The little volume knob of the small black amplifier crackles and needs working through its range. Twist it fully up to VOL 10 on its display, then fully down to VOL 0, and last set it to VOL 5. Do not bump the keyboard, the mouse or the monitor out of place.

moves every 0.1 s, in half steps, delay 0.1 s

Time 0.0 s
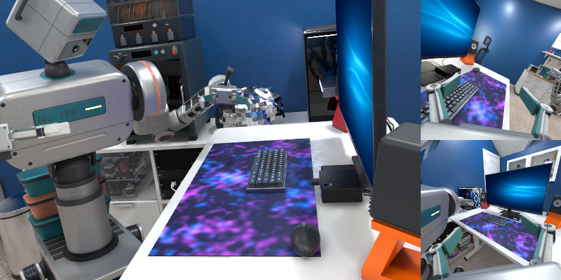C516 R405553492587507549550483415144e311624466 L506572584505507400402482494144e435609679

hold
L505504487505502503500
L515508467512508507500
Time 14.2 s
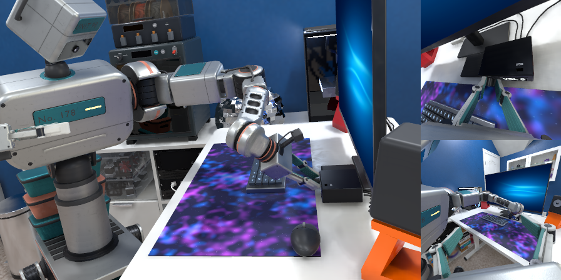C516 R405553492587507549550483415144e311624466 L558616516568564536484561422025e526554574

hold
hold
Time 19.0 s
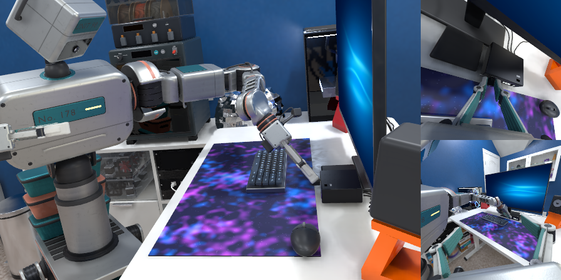C516 R405553492587507549550483415144e311624466 L558615520553576464482468407020e528559630

L501502491551502488500
L501504491551502488500
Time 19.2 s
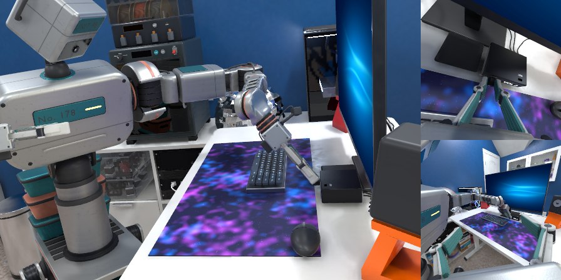C516 R405553492587507549550483415144e311624466 L558615520555579475481483403020e530558622

L501504491550502490500
L501504491550500490500
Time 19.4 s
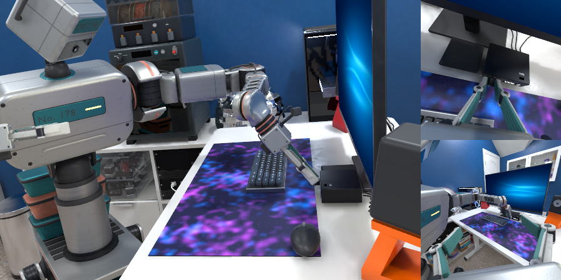C516 R405553492587507549550483415144e311624466 L558615519558580486481497402020e531558614

L501506491551500488500
L502506489551502488500
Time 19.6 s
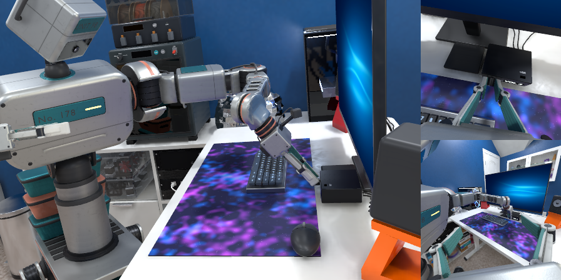C516 R405553492587507549550483415144e311624466 L558615519560580498481511402020e531557606

L502506489551502488500
L501506491550502490500
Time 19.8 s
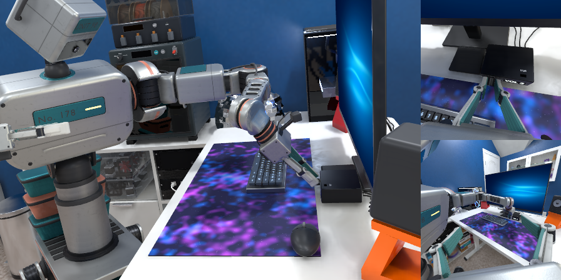C516 R405553492587507549550483415144e311624466 L558615518562578509482526405020e531556597

L501508491550502490500
L502508492550502490500
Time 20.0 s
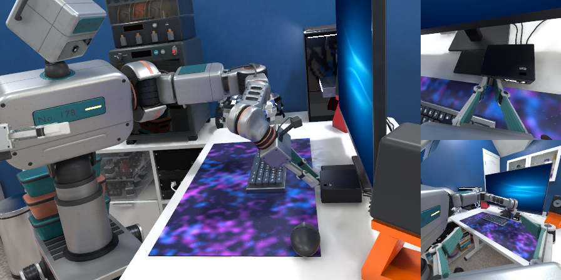C516 R405553492587507549550483415144e311624466 L558615517564574520482540410020e530555589

L502508492550502490500
L502508492547502491500
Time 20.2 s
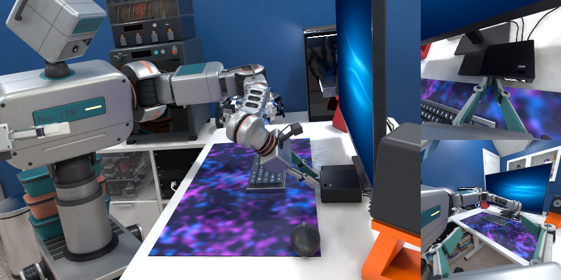C516 R405553492587507549550483415144e311624466 L558615517566569530484553417020e528554581

L503506495533502491500
hold
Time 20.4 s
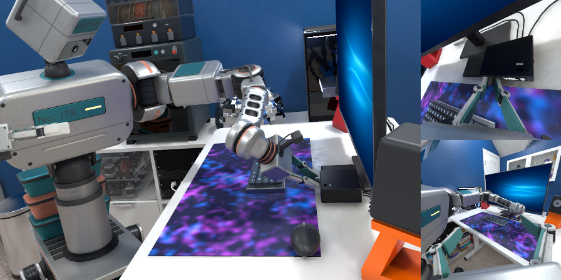C516 R405553492587507549550483415144e311624466 L557616516568562539485564425020e526553573

L504504498
L504504498501500498500
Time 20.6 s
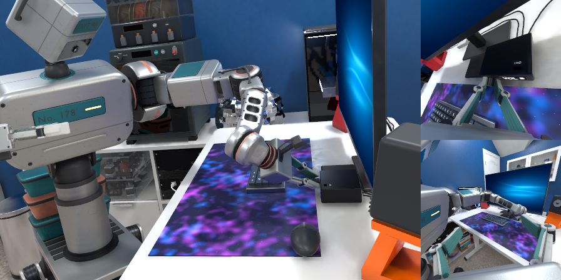C516 R405553492587507549550483415144e311624466 L557616516569559542485568428020e524553569

hold
hold
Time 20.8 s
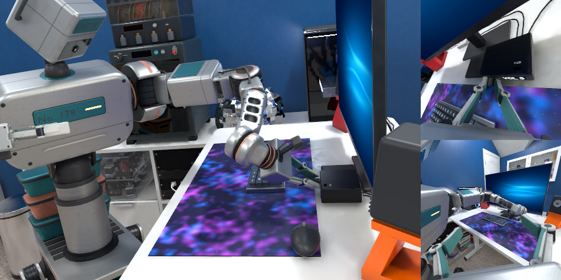C516 R405553492587507549550483415144e311624466 L557616516569559542486568428020e524553569

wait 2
L500502500500500500500
hold
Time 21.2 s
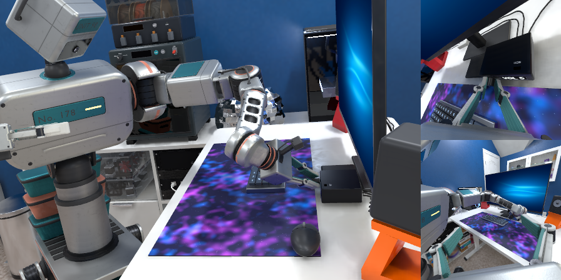C516 R405553492587507549550483415144e311624466 L557616516569559542486568428019e524553568

hold
hold
L500500500
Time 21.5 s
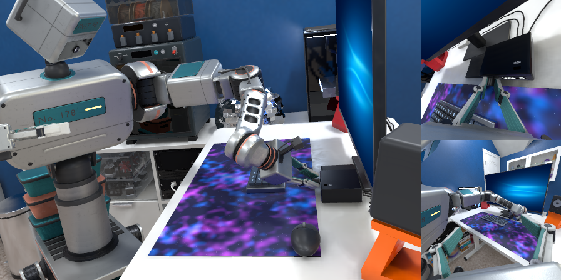C516 R405553492587507549550483415144e311624466 L557616516569559543486569429019e524553568

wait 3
L500500500500500500510
L500500500500500500505
hold
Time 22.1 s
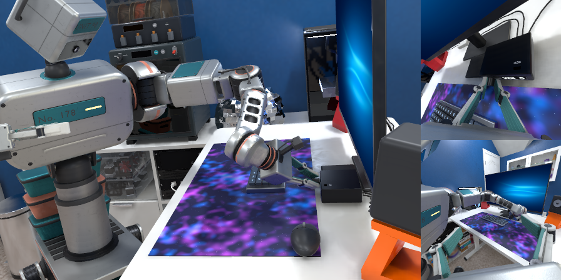C516 R405553492587507549550483415144e311624466 L557616516569559543486568429019e524553568

hold
L498498499
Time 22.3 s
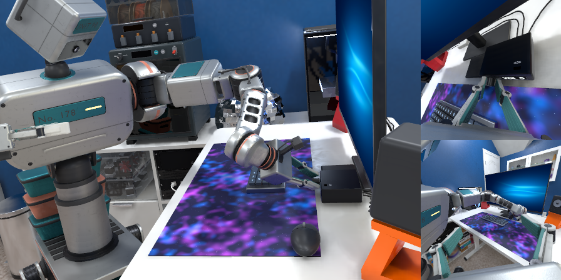C516 R405553492587507549550483415144e311624466 L557616516569559543486568429025e524553568

L491492492e495482493
L480482486496502500500e493466489
L469468486487504499500e500456504
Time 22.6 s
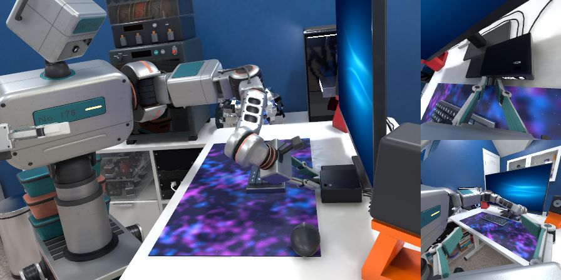C516 R406553492587507549550483415144e311624466 L557616516569559542486568429025e523553568

L462454489476506498506e508450526
L455438494465506496500
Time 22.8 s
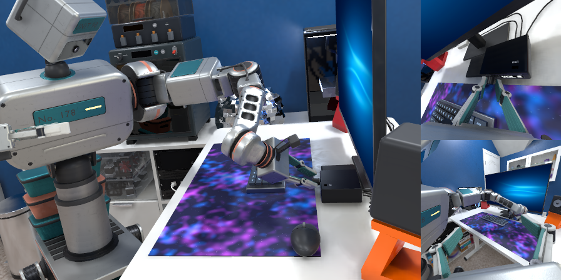C516 R405553492587507549550483415144e311623466 L555614515570559541485567427025e523549567

L450426494456508495540
L447418492456508495540
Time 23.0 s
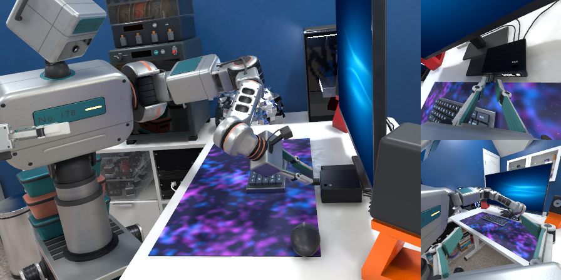C516 R406553492587507549550483415144e311624466 L552609514571562534485561422027e524545570

L451422492459508495540
L460436493467504497540
